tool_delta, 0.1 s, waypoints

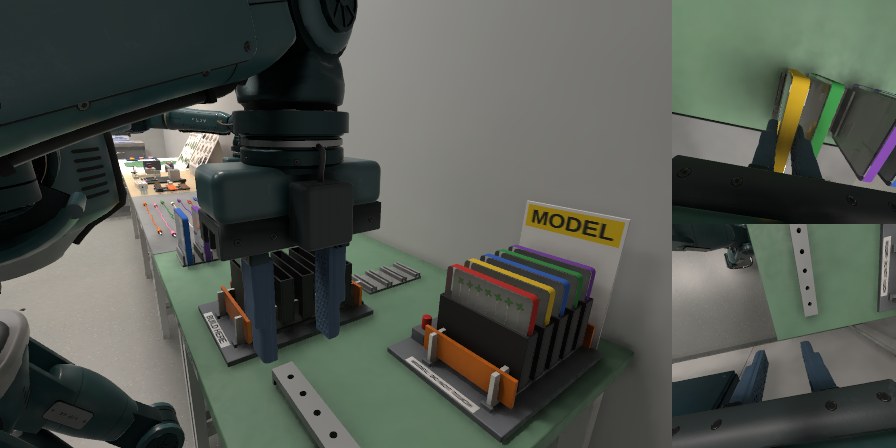R -26 144 217, 1 100 0, 83 0 55, 40. L -252 212 954, 0 100 0, -84 0 -55, 16. Base. Camera 358, 0 28 96, 100 -1 0

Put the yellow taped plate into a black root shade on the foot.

R500500499500500500500 L508499487500500500484 B500500500
